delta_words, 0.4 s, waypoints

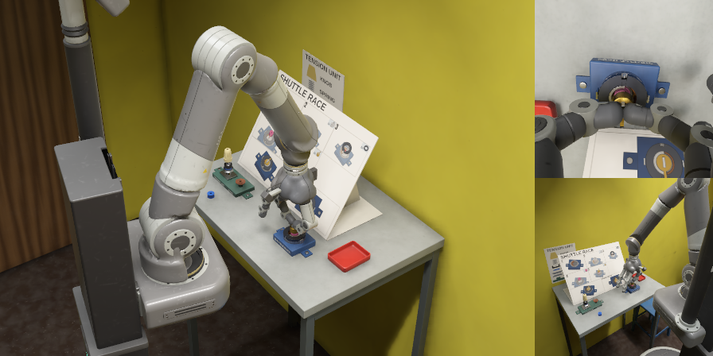R 63 1355 1624, 0 100 0, -59 0 81, 0, tips 0 -13 157, 30 95 177, 0 9 159, -30 95 176. Camera 2263, 0 60 80, 100 0 0

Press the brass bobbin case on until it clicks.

R down 2 near 1 cw 1t500504498i500500500m500492496r500500500
